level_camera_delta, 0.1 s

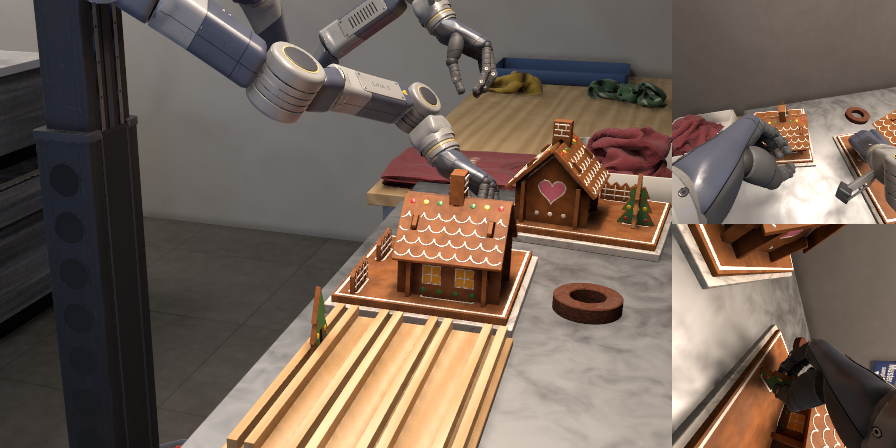R 217 502 1380, -14 83 -53, 97 3 -22, 5, tips 17 37 124, 22 59 124, 4 57 122, -10 40 66, -21 39 60. L 243 307 1640, -7 87 -50, -99 0 15, 12, tips 15 -33 124, 21 -60 125, 4 -61 125, -12 -61 121, -27 -63 109. Base. Camera 559, 0 33 94, 100 0 0

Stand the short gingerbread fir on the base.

R500500500500500500507t500496500i500504500m500504500r499500500l501500500 L500500500500500500501t500500500i500500500r500500501 B500500500
